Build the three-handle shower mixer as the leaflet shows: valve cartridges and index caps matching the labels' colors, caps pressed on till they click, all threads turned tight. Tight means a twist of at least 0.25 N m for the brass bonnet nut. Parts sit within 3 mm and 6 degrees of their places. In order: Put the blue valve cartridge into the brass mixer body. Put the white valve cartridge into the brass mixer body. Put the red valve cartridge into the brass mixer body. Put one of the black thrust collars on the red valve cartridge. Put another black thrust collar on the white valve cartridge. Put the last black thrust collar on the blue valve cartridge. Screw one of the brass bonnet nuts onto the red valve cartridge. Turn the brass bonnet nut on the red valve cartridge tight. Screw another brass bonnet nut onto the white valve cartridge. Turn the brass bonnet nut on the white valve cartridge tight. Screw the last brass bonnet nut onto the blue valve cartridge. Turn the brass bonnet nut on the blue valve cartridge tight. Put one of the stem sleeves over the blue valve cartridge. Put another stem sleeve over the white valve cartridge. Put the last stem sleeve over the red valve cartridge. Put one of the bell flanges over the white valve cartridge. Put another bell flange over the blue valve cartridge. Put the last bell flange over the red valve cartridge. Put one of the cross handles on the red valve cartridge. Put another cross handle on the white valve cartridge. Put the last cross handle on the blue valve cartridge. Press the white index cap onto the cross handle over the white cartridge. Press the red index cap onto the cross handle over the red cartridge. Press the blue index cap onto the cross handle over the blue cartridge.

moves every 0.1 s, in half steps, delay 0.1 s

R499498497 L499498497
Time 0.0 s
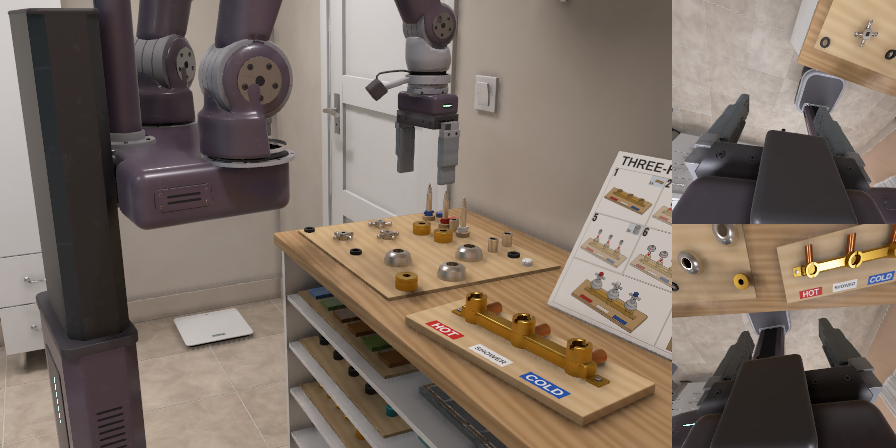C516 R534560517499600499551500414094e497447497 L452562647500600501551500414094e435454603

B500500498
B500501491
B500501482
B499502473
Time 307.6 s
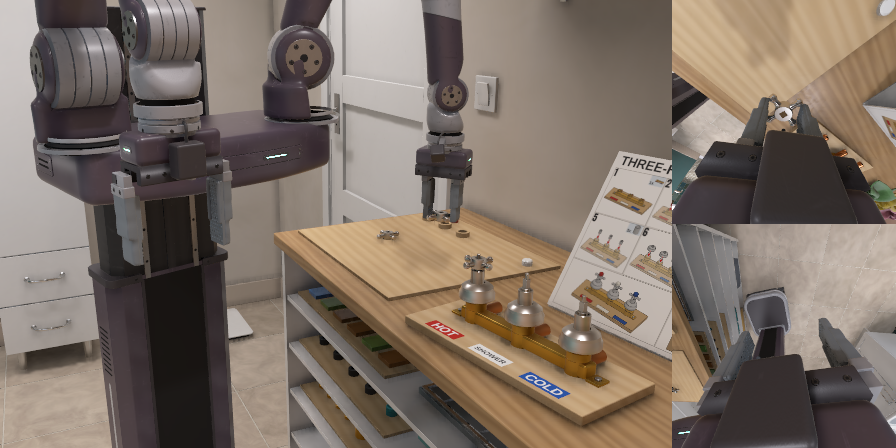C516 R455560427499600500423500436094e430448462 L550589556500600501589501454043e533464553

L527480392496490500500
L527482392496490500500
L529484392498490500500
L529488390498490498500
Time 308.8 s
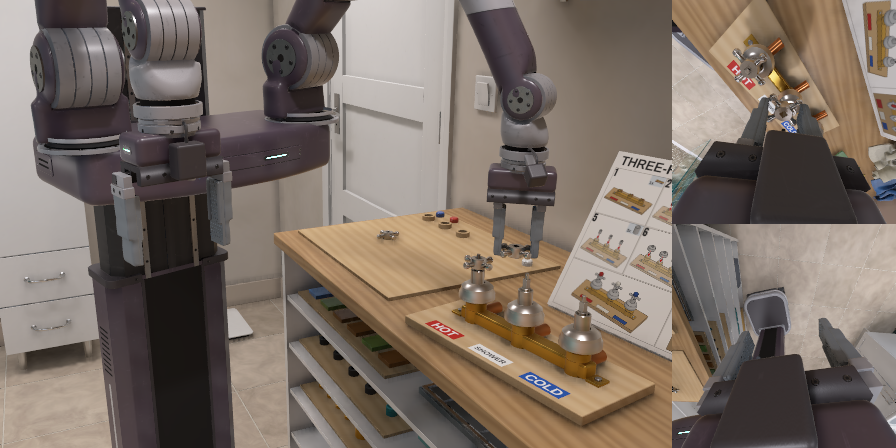C516 R455560427499600501423500436094e429448462 L567584490500600501597501475043e533471513

L507498469
L504498484
hold
L498496500
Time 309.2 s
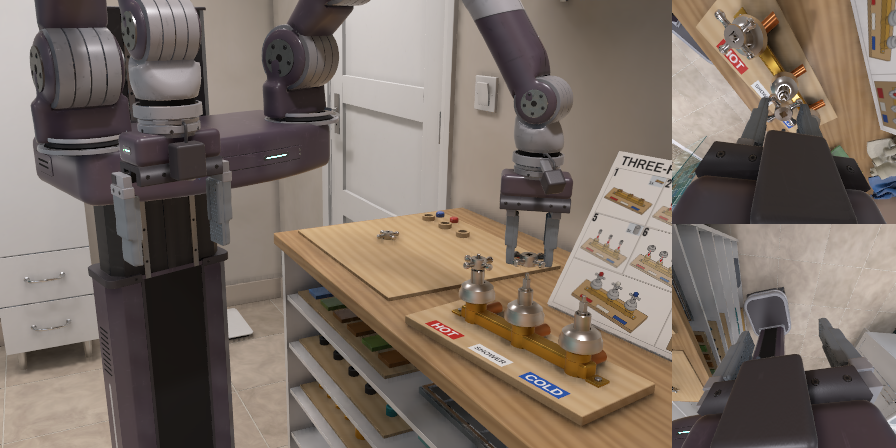C516 R455560427499600501423500436094e429448462 L569585483499600500597501477043e534474510

hold
hold
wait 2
L498498504
hold
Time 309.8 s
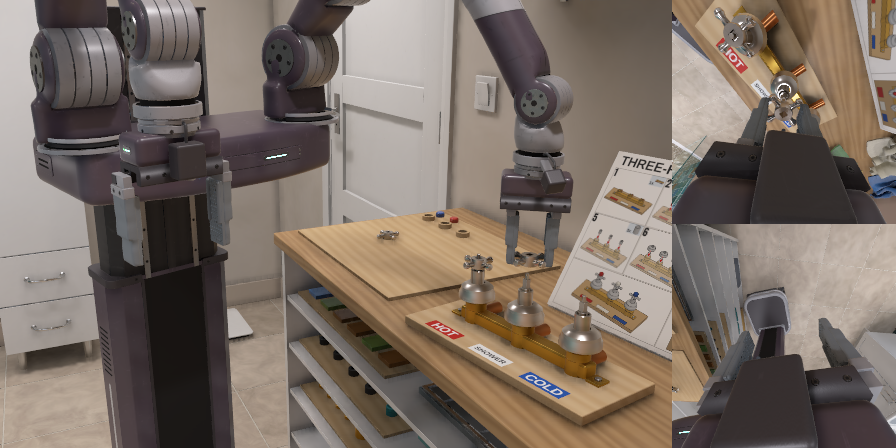C516 R455560427499600501423500436094e429448462 L569584483500600500597500477043e534473510

hold
hold
L498504502
L498512502
L498522502
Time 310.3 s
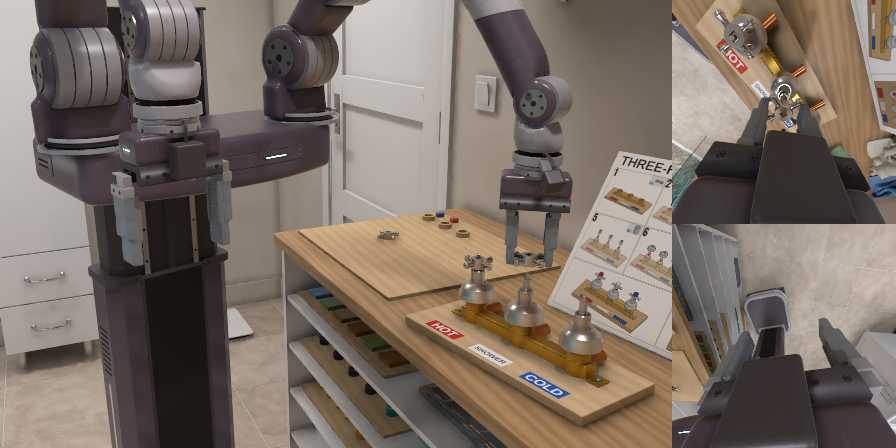C516 R455560427499600501423500436094e429448462 L569585483500600500597500477043e534474510

L498526502
L498526500
L500522500
L498518502
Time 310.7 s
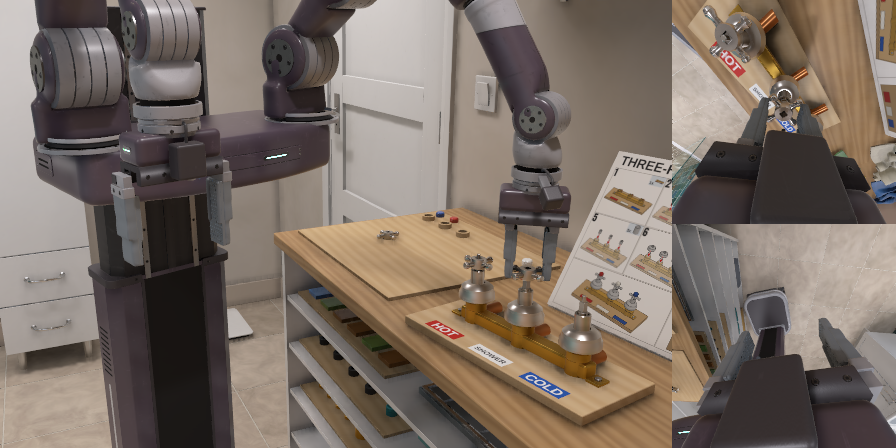C516 R455560427499600501423500436094e429448462 L569591483499600500597501477043e536478508

L498512502
L498506502
hold
hold
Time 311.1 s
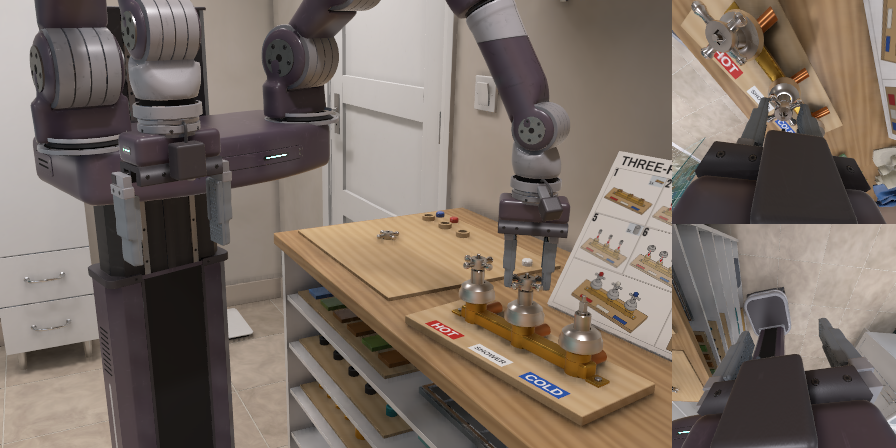C516 R455560427499600501423500436094e429448462 L569594483500600500597500477043e537480508

hold
L498502502500500500520
hold
hold
hold
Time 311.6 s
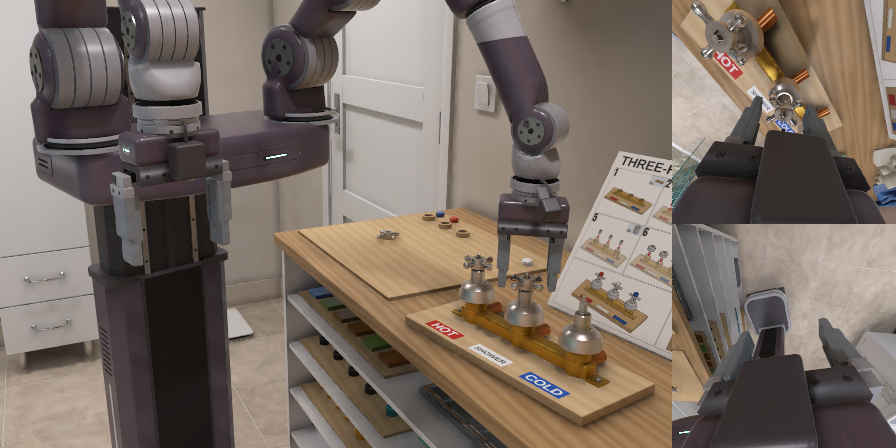C516 R455560427499600501423500436094e429448462 L569594483500600500597500477063e537480508

hold
hold
L498470502
L497444508
L488440537
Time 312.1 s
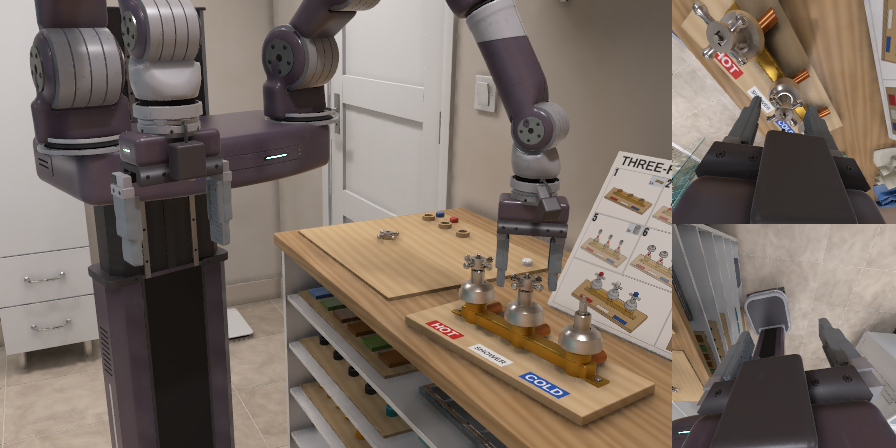C516 R455560427499600501423500436094e429448462 L569592483500600500597500477063e536479508

L477452568
L471470592500502500500
L469488603
L469500607
